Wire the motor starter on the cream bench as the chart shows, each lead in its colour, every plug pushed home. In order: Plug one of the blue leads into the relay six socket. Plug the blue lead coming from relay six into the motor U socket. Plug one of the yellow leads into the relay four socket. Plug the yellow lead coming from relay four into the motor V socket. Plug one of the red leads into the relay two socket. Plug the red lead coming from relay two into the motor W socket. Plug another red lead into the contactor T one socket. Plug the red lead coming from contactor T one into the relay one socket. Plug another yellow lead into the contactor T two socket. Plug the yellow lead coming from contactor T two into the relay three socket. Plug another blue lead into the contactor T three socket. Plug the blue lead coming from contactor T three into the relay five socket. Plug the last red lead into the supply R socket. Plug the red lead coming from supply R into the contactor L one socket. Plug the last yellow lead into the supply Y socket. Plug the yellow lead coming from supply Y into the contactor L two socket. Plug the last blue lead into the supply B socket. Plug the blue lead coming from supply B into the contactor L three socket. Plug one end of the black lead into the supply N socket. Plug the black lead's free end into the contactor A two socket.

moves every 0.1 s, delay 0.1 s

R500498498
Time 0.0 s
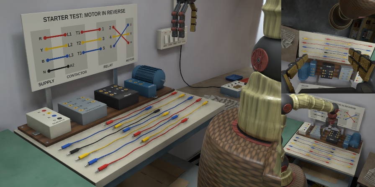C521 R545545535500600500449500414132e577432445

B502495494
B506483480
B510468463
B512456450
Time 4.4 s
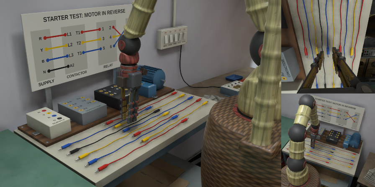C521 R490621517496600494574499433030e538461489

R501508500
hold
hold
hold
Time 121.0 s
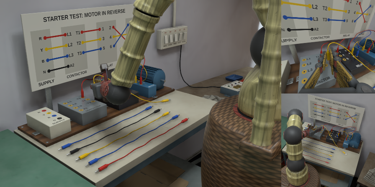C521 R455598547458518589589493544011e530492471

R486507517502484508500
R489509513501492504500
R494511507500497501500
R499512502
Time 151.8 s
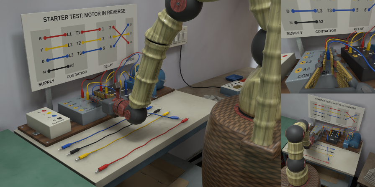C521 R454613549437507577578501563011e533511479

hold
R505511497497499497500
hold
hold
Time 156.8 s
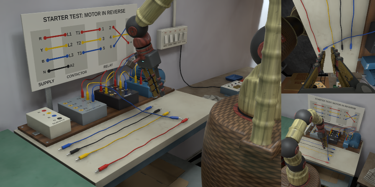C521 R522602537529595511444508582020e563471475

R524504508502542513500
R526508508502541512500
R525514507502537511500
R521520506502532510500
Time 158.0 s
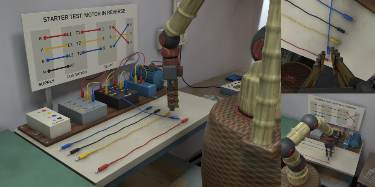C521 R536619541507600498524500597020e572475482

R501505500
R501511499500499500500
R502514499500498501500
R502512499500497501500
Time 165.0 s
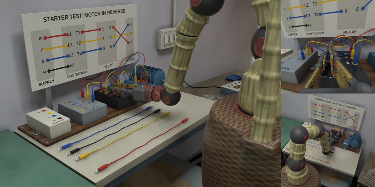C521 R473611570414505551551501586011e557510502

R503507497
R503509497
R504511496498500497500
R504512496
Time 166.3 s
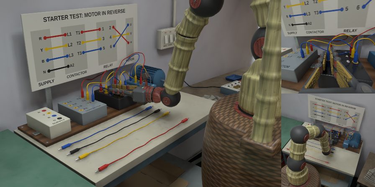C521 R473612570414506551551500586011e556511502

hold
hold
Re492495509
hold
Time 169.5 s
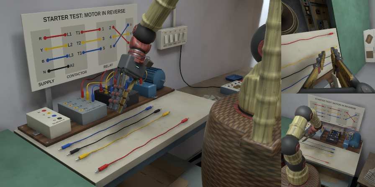C521 R482598488469583454436446445020e561465476

R495501472516458503500
R496502472515458504500
R495503472515458505500
R494505470514459506500
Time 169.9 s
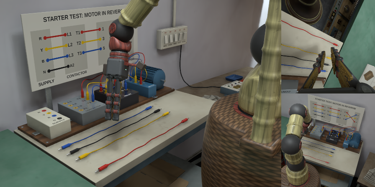C521 R479600476492593464485463408020e555464468

R493507467513460507500
R493511464513461507500
R493515464513463508500
R494525471511468507500
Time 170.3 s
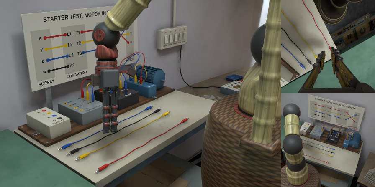C521 R476604462500598483544484411020e552465459

R497532481508475506500
R499533492504486504500
R501528499
R501521501
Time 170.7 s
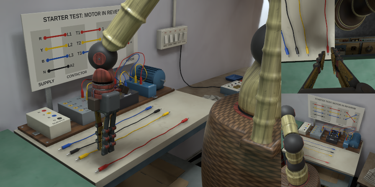C521 R473617453497600495574499433020e547470453

R502516501500501501500
R502508500
R502502500
hold
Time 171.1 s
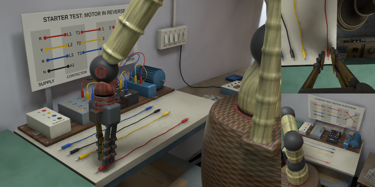C521 R473625453496600495574500433020e543474453

hold
hold
R501501500e501506500
R501504500
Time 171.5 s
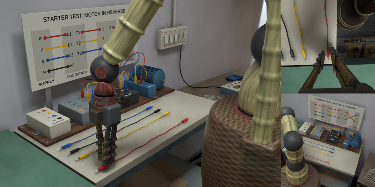C521 R473625453496600495574500433020e543474453

R502507500
R500507500
R501509500
R502507500
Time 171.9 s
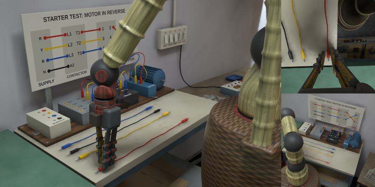C521 R473628453496600495574500433020e542477453

R502504500
R502502500
hold
R502500500500500501480
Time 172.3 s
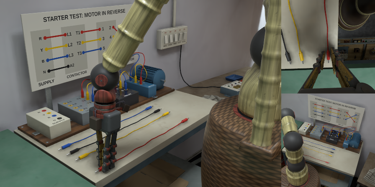C521 R473630453496600495574500433020e541478453

hold
hold
hold
hold
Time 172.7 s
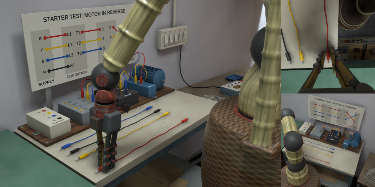C521 R473630453495600495574500432019e541478453

R501500501500500500500
hold
hold
hold
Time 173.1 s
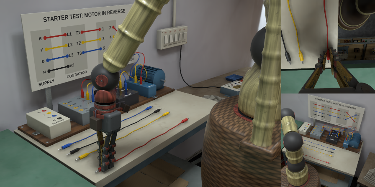C521 R473630453496600495574500432011e541478453

hold
R501486500
R501471501501499500500
R497457505504495498500
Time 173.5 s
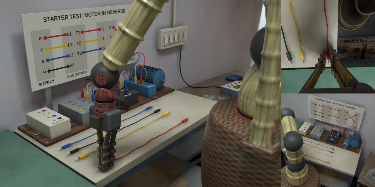C521 R473627453495600495574500432011e542477453

R492453511509490495500
R481459521513485493500
R473469529516482492500
R471479532518479493500
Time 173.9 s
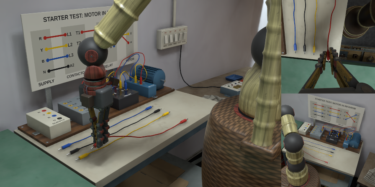C521 R468610459502600508584503446011e545470452

R472483532519477494500
R475486530521477496500
R476487529522477498500
R475489529523477500500
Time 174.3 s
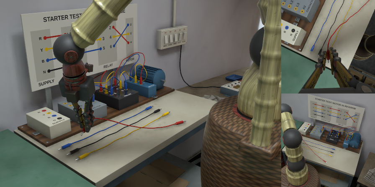C521 R456604473503593536597505477011e536472450

R475491529523478501500
R475493529524478502500
R475493529525479504500
R475494530525479506500
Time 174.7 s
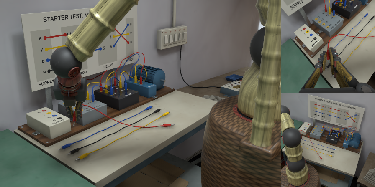C521 R445602485487577563599507511011e533477447

R475493530525480507500
R475494532524481508500
R473494533524482510500
R470496535524485510500
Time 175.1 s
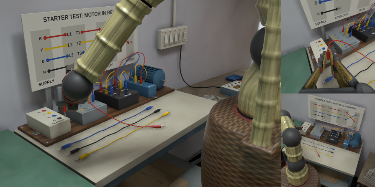C521 R434600499462550578591507540011e532486447

R468497536523487510500
R466497538520486510500
R467499537517485509500
R471500533513486507500
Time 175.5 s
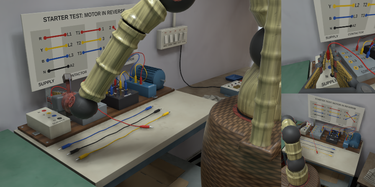C521 R419599515442519579581503558011e527502453

R476503527509489505500
R483505519505493503500
R489508513
R495510506
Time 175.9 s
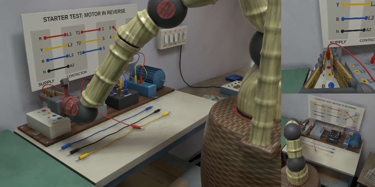C521 R409601525432507573573501568011e523514462

R499510502
R501506500
hold
hold
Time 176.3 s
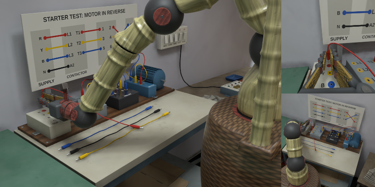C521 R408606526432507573573501569011e520518464

hold
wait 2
R502499500
R503501500
R503503500
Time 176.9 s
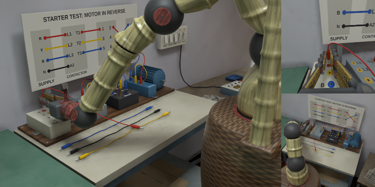C521 R408606526432507573573501569011e520518464

R502505500
R501505500
R501505500
R502503500
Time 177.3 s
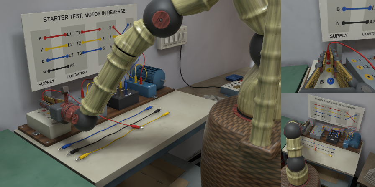C521 R409609526432507573573501569011e520520464

R502502500
R502502499
hold
hold
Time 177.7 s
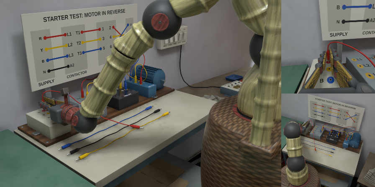C521 R408610526432506573573501568011e519522464

R502502500
R503504500
R503506500499499499500
R504507500
R504506499499500498500
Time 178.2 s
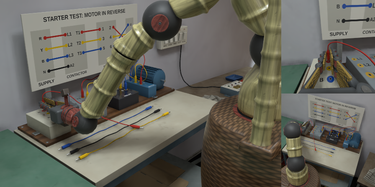C521 R408611526431506572572501569011e519523464

R505507499498501498500
R505509499
R506511499498500498500
R507513499498500497500
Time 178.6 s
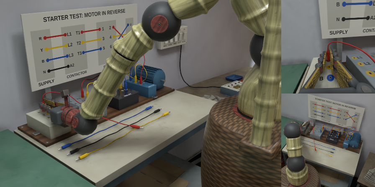C521 R408612526432507573573501569011e518523464

R507514499
R507510499497500497500
hold
hold
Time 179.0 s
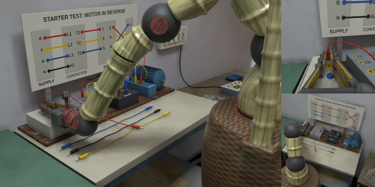C521 R409613526431507572573501569011e518524464

R505506499499500498500
R503502500499500499510
R503501500499500499509
hold
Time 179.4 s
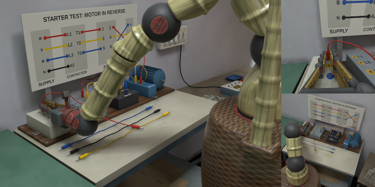C521 R409613526431507572572501569011e518524464

hold
hold
hold
hold
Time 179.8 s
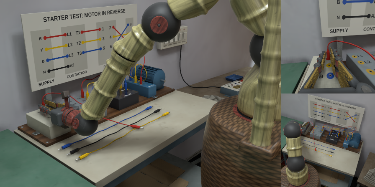C521 R409613526431507572572501569019e518523464

hold
R511497491
R520492482498501500500
R528482474493504503500
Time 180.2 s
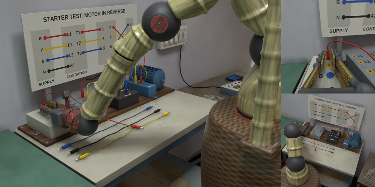C521 R410613525431508572572501569019e519522464

R530472472487509508500
R530469476479515514500
R529472484473519519500
R530479492469521522500
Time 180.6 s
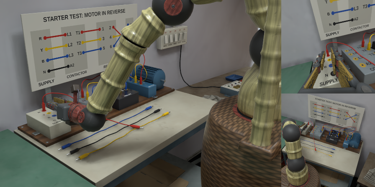C521 R422604514438515577578521558020e526509455

R534488497468522523500
R536492500468522524500
R536494501469523525500
R534497501471526524500
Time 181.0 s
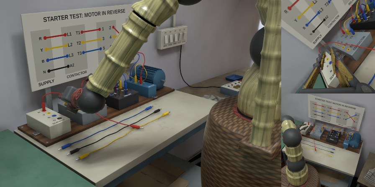C521 R435599511454534582575565515020e536496452

R531499501473529523500
R528499500474532523500
R526499500475534523500
R526499500477535523500
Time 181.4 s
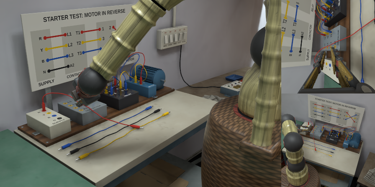C521 R448599511472553580543582461020e543489453

R526500500479536523500
R525500499481537522500
R523500499482539521500
R521500499483540520500
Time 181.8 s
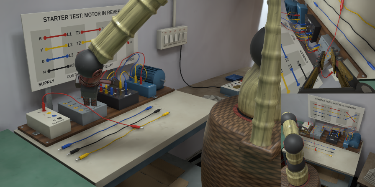C521 R458600511490570571487570429020e546484455

R520499500484540520500
R519499500486541520500
R519499501487542519500
R519499501488543518500
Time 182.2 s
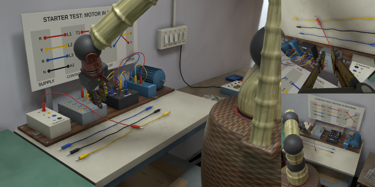C521 R466601511504583555431542441020e548482458

R518498502489543517500
R518499503490543516500
R517500503491544515500
R517500504492544514500
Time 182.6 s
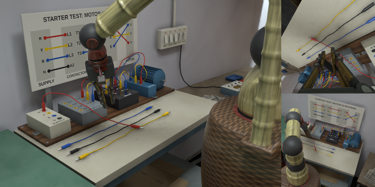C521 R473601511510593536401514492020e552480462

R517500505493544512500
R517500506494544512500
R519501507494544512500
R521503507494544511500
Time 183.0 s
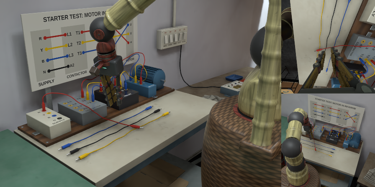C521 R479602513509598520416497554020e556479466

R523505508494544511500
R524508508494544511500
R526511508494543510500
R523519507494540509500
